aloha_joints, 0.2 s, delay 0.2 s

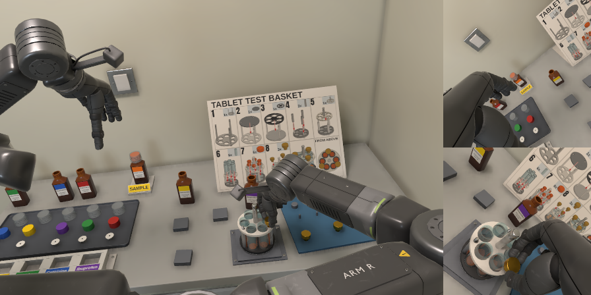R joints 102 76 -108 115 70 -50 34, 462 -333 108, 0 0 -100, 98 22 0, 17, tips 15 31 124, 23 64 125, 6 64 124, -10 40 65, -21 39 59. L joints 113 12 -64 92 74 -112 74, 437 -12 407, 0 0 -100, -100 0 0, 96, tips 15 12 123, 21 -106 124, 4 -106 125, -13 -107 122, -28 -104 102. Torso joints 304. Base. Camera -198 -300 721, 85 8 -51, 2 -99 -11
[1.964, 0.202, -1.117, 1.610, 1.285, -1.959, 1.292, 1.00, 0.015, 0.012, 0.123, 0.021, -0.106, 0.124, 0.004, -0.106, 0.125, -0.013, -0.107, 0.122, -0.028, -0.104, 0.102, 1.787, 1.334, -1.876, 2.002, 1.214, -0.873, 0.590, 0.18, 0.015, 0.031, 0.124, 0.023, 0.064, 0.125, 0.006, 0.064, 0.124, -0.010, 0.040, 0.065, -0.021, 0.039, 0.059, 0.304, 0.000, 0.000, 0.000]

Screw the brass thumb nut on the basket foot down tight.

[1.964, 0.202, -1.117, 1.610, 1.285, -1.958, 1.292, 1.00, 0.015, 0.012, 0.123, 0.021, -0.106, 0.124, 0.004, -0.106, 0.125, -0.013, -0.107, 0.122, -0.028, -0.104, 0.102, 1.733, 1.179, -1.822, 2.090, 0.894, -1.352, 1.506, 0.01, 0.017, 0.051, 0.118, 0.022, 0.055, 0.122, 0.006, 0.056, 0.121, -0.010, 0.040, 0.061, -0.021, 0.040, 0.055, 0.304, 0.000, 0.000, 0.000]
